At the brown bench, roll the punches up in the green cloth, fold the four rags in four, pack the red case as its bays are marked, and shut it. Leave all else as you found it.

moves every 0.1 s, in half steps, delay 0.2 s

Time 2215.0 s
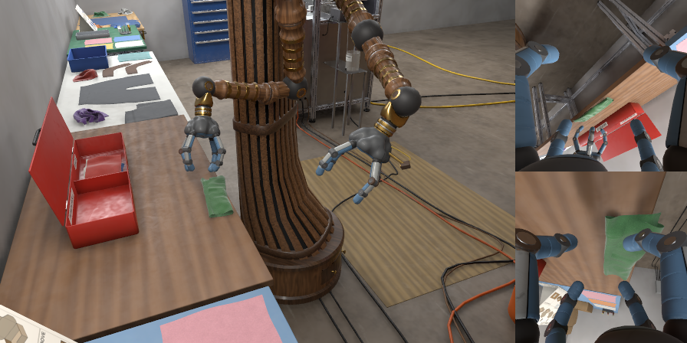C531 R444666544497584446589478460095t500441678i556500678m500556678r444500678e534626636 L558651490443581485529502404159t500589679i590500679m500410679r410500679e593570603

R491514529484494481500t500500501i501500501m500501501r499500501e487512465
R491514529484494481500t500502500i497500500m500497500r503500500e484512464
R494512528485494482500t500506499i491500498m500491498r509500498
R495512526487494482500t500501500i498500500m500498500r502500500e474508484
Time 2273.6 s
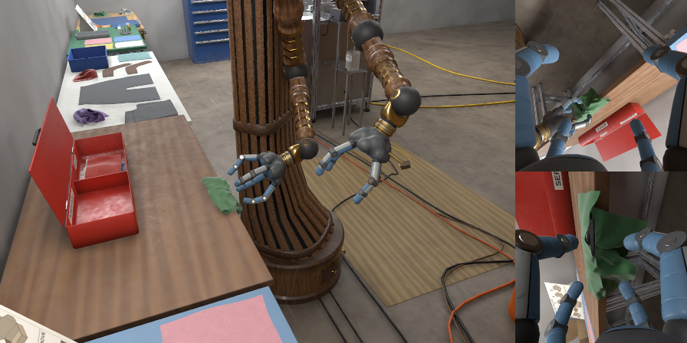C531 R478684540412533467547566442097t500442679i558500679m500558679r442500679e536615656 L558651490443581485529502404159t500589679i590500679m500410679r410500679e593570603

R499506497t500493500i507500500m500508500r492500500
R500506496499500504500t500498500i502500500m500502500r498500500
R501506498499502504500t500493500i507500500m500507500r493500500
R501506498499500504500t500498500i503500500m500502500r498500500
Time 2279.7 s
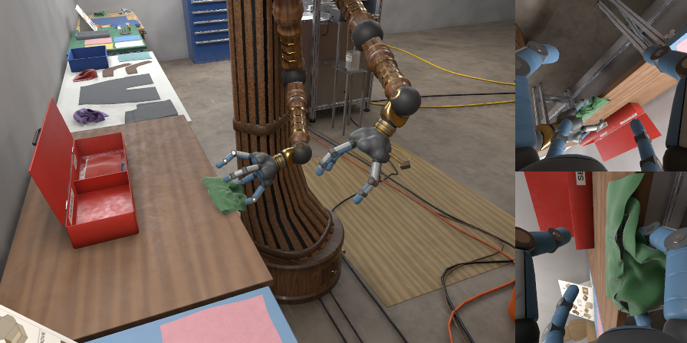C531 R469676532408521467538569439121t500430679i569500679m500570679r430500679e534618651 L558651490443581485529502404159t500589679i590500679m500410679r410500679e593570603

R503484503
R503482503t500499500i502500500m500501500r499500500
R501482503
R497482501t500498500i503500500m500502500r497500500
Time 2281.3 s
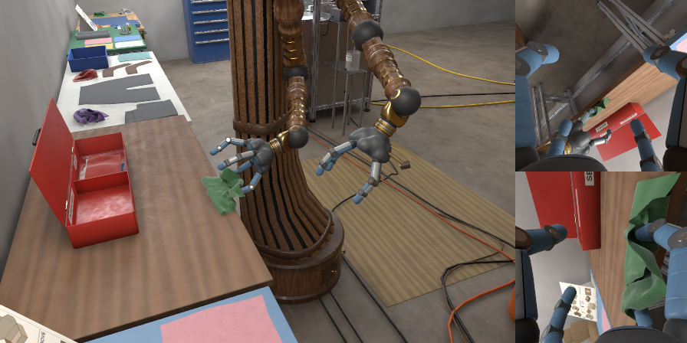C531 R465664531410528467543568440134t500423679i577500679m500577679r423500679e536616655 L558651490443581485529502404159t500589679i590500679m500410679r410500679e593570603

R484492496501500492500
R484494498502500490500t500498500i502500500m500502500r498500500
R484492498504500491500i502500500r498500500
R484492498503500493500
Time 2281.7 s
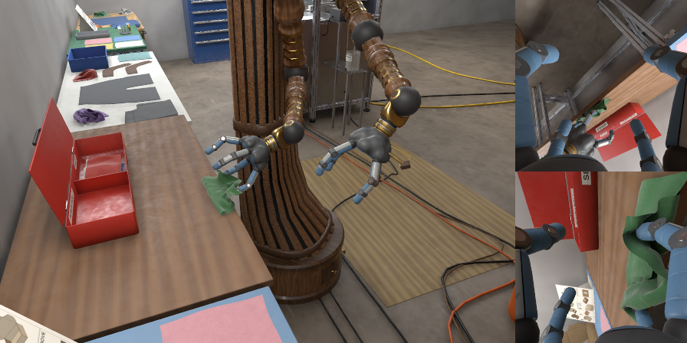C531 R462662530412534468547566441138t500421679i579500679m500579679r421500679e537616654 L558651490443581485529502404159t500589679i590500679m500410679r410500679e593570603

R490494498
R497498501501500498500
hold
R499498504
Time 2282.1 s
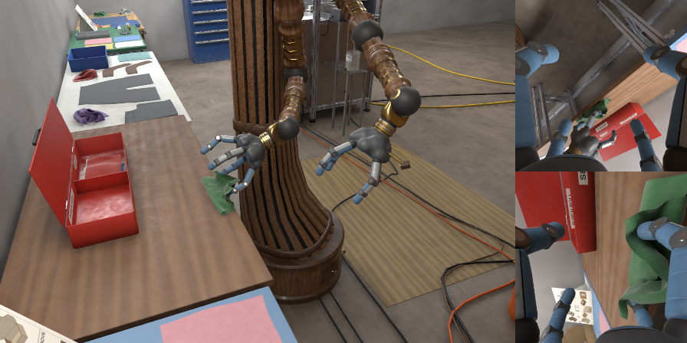C531 R460661529413539469550565443140t500420679i580500679m500580679r420500679e536617653 L558651490443581485529502404159t500589679i590500679m500410679r410500679e593570603

hold
hold
hold
hold
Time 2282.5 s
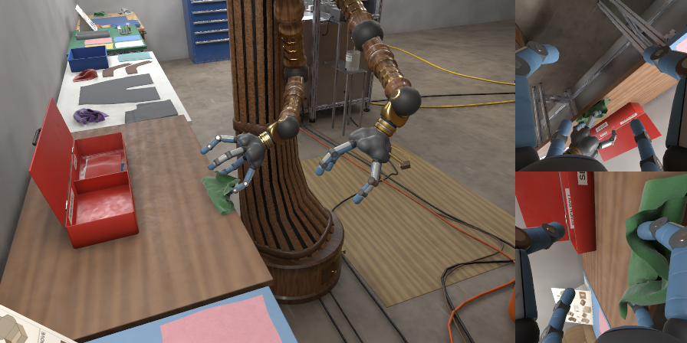C531 R460661529413539469550565443140t500420679i580500679m500580679r420500679e536616653 L558651490443581485529502404159t500589679i590500679m500410679r410500679e593570603

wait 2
R494498500501500496500t500499500i501500500m500501500r499500500
R488498498502500494500t500498500i502500500m500502500r498500500
R484498496503500493500
R484498496501498492500t500498500i503500500m500503500r497500500
R484498496501500492500i502500500r498500500
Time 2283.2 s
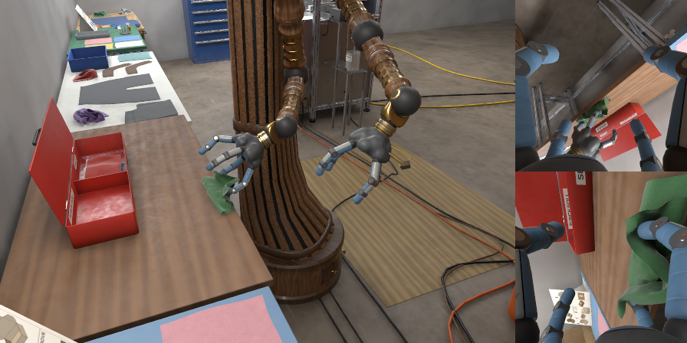C531 R458662529415542469552564444143t500419679i581500679m500581679r419500679e536617653 L558651490443581485529502404159t500589679i590500679m500410679r410500679e593570603

R485500499503500493500t500498500i502500500m500502500r498500500
R484500498503500493500
R484502496502500494500t500498500i502500500m500502500r498500500
R484502496502500494500e502508484
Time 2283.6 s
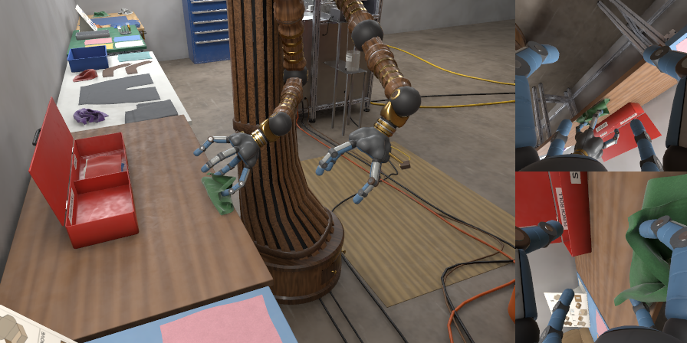C531 R455662528417547470556562445147t500417679i583500679m500583679r417500679e535618651 L558651490443581485529502404159t500589679i590500679m500410679r410500679e593570603

R484502496503500493500t500498500i502500500m500502500r498500500
R482500497503500493500
R482500497503500493500i502500500m500502500r498500500
R484502498501500492500
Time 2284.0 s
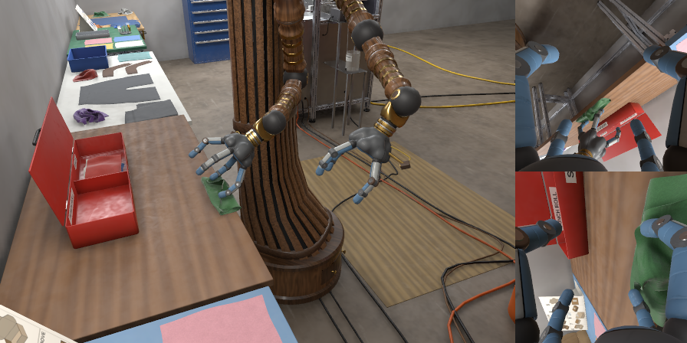C531 R452663526420552471559560446151t500415679i585500679m500585679r415500679e535620648 L558651490443581485529502404159t500589679i590500679m500410679r410500679e593570603

R484502496501500492500t500499500m500502500r498500500
R482502496503500493500i501500500
R482498496502500494500t500500499i499500500m500499500r501500500
R487486500502500494500m500499500r501500500
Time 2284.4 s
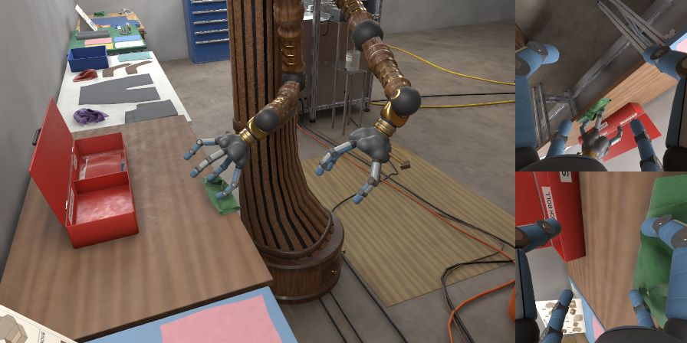C531 R448664525423557471562558447153t500414679i586500679m500587679r413500679e534621645 L558651490443581485529502404159t500589679i590500679m500410679r410500679e593570603

R493474502t500502500i498500500m500498500r502500500
R497468503501500496500t500503500i497500500m500497500r503500500
R499470502501500496500t500506500i492500500m500492500r508500500
R509476505t500499500i500500499m500500499r499500500
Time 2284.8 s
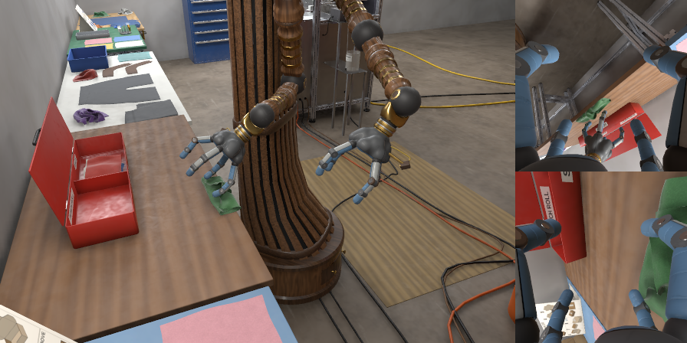C531 R446660524425560472564556448151t500415679i585500679m500586679r414500679e532623643 L558651490443581485529502404159t500589679i590500679m500410679r410500679e593570603

R518486509501500498500t500503500i494500500m500495500r505500500
R523488513t500499500i501500500m500501500r500500499e512496509
R525490514t500501500i496500500m500496500r503500500
R526490512t500506500i490500500m500489500r509500500
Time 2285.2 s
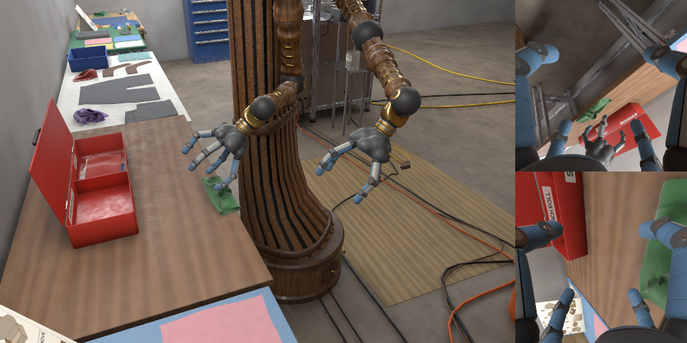C531 R449656525426562473565556449143t500418679i580500679m500581679r419500679e532622643 L558651490443581485529502404159t500589679i590500679m500410679r410500679e593570603

R522490510t500501500i498500500m500498500r502500500
R514494507t500501500i503500500m500502500r499500500
hold
Ri503500500m500503500
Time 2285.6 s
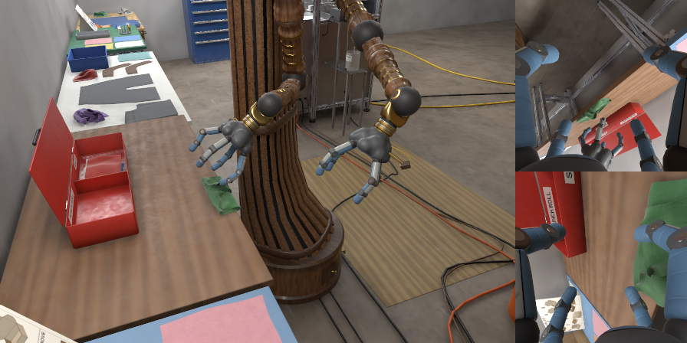C531 R454654527426562473565556449135t500421679i575500679m500576679r424500679e534621646 L558651490443581485529502404159t500589679i590500679m500410679r410500679e594570603

hold
R497500503t500503500i498500500m500498500r502500500
R492502504503500493500t500504500i495500500m500494500r505500500
R488506504506500485500t500502500i498500500m500498500r502500500
R485508505505500481500t500501500i498500500m500498500r502500500
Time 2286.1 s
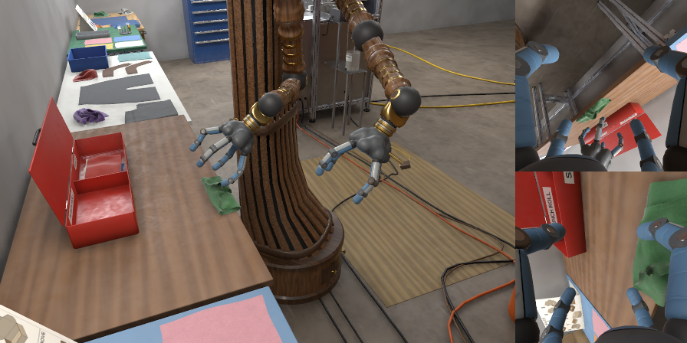C531 R454655527427562473566555449137t500422679i579500679m500578679r422500679e534621647 L558651490443581485529502404159t500589679i590500679m500410679r410500679e593570603

R485508507505500481500t500506500i491500500m500492500r508500500
R485506505507500481500t500505500i496500500m500496500r504500500
R485508505507500481500t500504500i494500500m500494500r506500500
R483508506507500481500i498500500m500499500r502500500
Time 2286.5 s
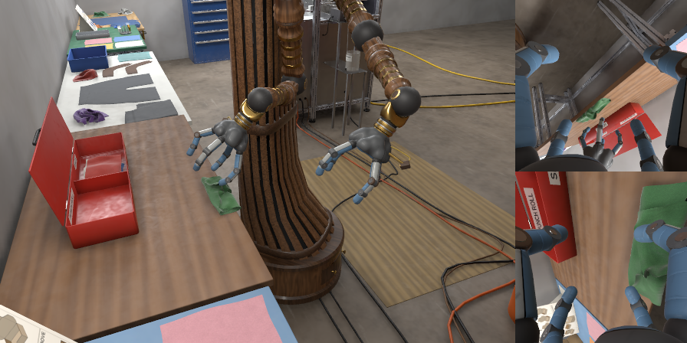C531 R452657528436573476573548451126t500426679i572500679m500572679r428500679e533623642 L558651490443581485529502404159t500589679i590500679m500410679r410500679e594570603

R485508507507500481500t500502500i497500500m500497500r503500500
R485508505507500481500t500507500i491500499m500491499r509500499
R485508505507500481500t500505500i495500500m500495500r505500500
R483508504507502481500t500501500i499500500m500499500r501500500
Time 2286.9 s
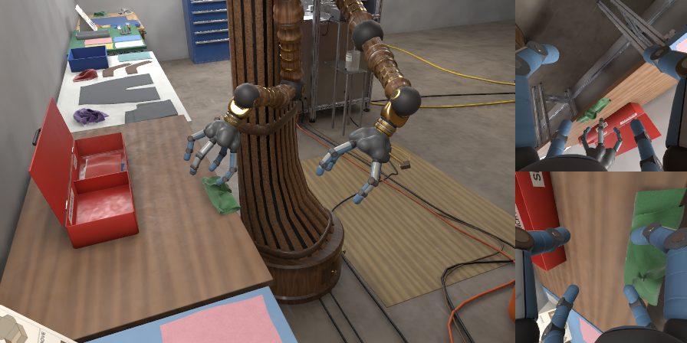C531 R449659529447582480579540454120t500429679i569500679m500569679r431500679e531626635 L558651490443581485529502404159t500589679i590500679m500410679r410500679e594570603

R483508504507502481500t500504500i495500500m500495500r505500500
R483508504507500481500t500502500i498500500m500498500r502500500
R483508506507500481500i497500500m500497500r503500500
R485508507507500481500t500506499i492500499m500492499r509500499
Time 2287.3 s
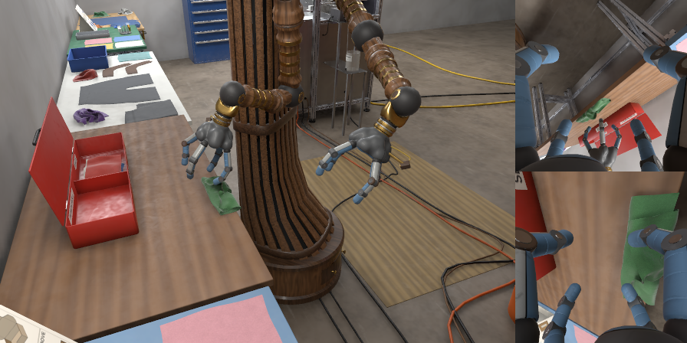C531 R446662530459590485584531455108t500435679i563500679m500563679r437500679e528630626 L558651490443581485529502404159t500589679i590500679m500410679r410500679e594570603

R485510505506500483500t500505500i495500500m500495500r505500500
R490510503504500491500t500504500
R497510503501500496500t500504501i498500501m500498501r502500501
R500510504t500504500
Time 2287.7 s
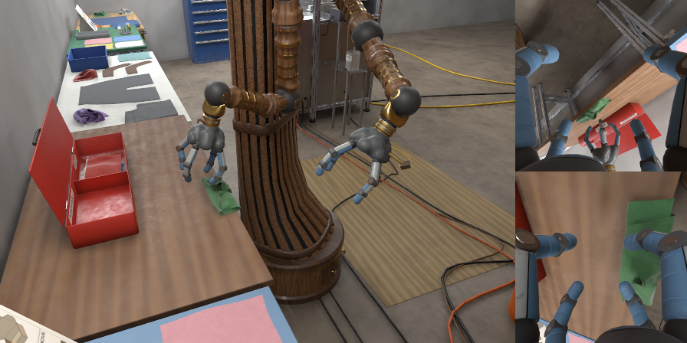C531 R443664530470595489587522457097t500440678i557500678m500557678r443500678e525632616 L558651490443581485529502404159t500589679i590500679m500410679r410500679e594570603

R500510504t500505500i495500500m500495500r504500500
R501512503t500502499i498500499m500497499
R499512502t500505499i493500498m500493498r508500498
R499512502t500502500i498500500m500498500r502500500
